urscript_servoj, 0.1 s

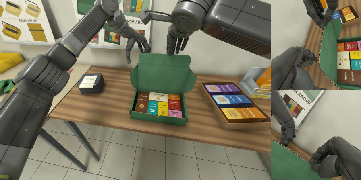R joints 117 20 -81 89 58 -86 68, 613 -32 277, 25 -1 -97, 97 0 25, 0, tips 14 42 123, 21 52 125, 4 51 125, -12 51 122, -28 53 109. L joints 104 20 -62 51 97 -88 -23, 634 100 227, -14 -5 -99, -51 86 3, 71, tips 15 -4 125, 21 -90 126, 4 -90 125, -13 -90 121, -27 -88 109. Torso joints 188. Base. Head 11 34. Camera 161 17 476, 72 15 -68, 18 -98 -3
servoj([2.0416, 0.3515, -1.4207, 1.5515, 1.0197, -1.5028, 1.1782]) # right
rq_move(255) # right
set_thumb([0.014, 0.042, 0.123]) # right
set_index([0.021, 0.052, 0.125]) # right
set_middle([0.004, 0.051, 0.125]) # right
set_ring([-0.012, 0.051, 0.122]) # right
set_little([-0.028, 0.053, 0.109]) # right
servoj([1.8135, 0.3494, -1.0780, 0.8835, 1.6995, -1.5345, -0.4086]) # left
rq_move(68) # left
set_thumb([0.015, -0.004, 0.125]) # left
set_index([0.021, -0.090, 0.126]) # left
set_middle([0.004, -0.090, 0.125]) # left
set_ring([-0.013, -0.090, 0.121]) # left
set_little([-0.027, -0.088, 0.109]) # left
set_torso([0.188])
set_base([0.000, 0.000, 0.0000])
set_head([0.1871, 0.5856])

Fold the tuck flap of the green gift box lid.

servoj([2.0208, 0.4064, -1.4588, 1.7531, 0.8591, -1.5090, 1.3325]) # right
set_thumb([0.015, 0.048, 0.122]) # right
set_index([0.020, 0.046, 0.123]) # right
set_middle([0.004, 0.050, 0.124]) # right
set_ring([-0.012, 0.047, 0.122]) # right
set_little([-0.028, 0.049, 0.109]) # right
servoj([1.8139, 0.3465, -1.0784, 0.8767, 1.6993, -1.5349, -0.4124]) # left
set_thumb([0.015, -0.005, 0.125]) # left
set_index([0.021, -0.089, 0.126]) # left
set_middle([0.004, -0.089, 0.125]) # left
set_little([-0.027, -0.092, 0.108]) # left
set_base([0.000, 0.000, -0.0004])
